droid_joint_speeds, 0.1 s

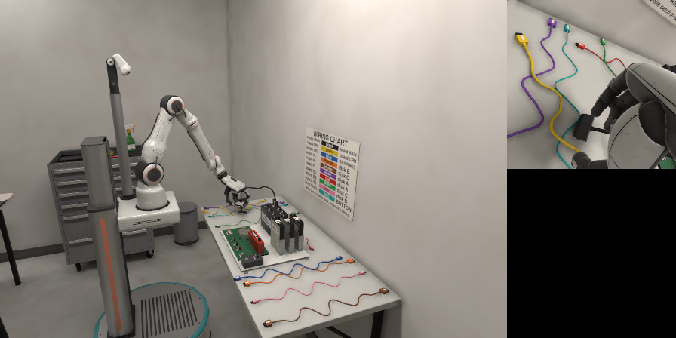R joints -19 19 133 100 -31 -42, 544 79 59, 0 0 -100, 87 -49 0, 40, tips 21 24 169, 21 109 171, 9 61 106, -14 57 94, -30 55 85. Torso joints 535. Base. Camera 38 -1599 814, 33 90 -29, 94 -34 -1

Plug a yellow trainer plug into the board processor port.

[-0.01, 0.02, 0.02, -0.06, -0.01, 0.08, 0.71, 0.000, 0.000, 0.000, 0.000, 0.000, 0.000, 0.000, 0.000, 0.000, 0.000, 0.000, 0.000, 0.000, 0.000, 0.000, 0.000, 0.000, 0.000, 0.00]
